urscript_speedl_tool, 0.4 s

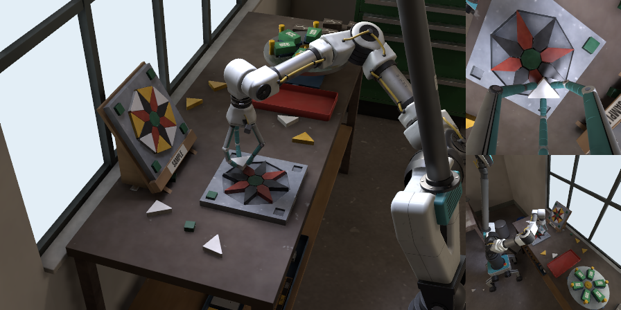R 15 1114 1415, -1 100 0, -95 -1 30, 33, tips 0 -22 199, 21 12 199, -20 11 200. Base. Camera 1974, -1 61 79, 100 1 0

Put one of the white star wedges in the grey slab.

speedl(in_tool([-0.049, -0.037, 0.018, 0.00, 0.00, 0.23]), a=5)
rq_move(228)
set_thumb([0.000, 0.000, 0.000])
set_index([0.000, 0.000, 0.000])
set_middle([0.000, 0.000, 0.000])
set_base([0.000, 0.000, 0.000])
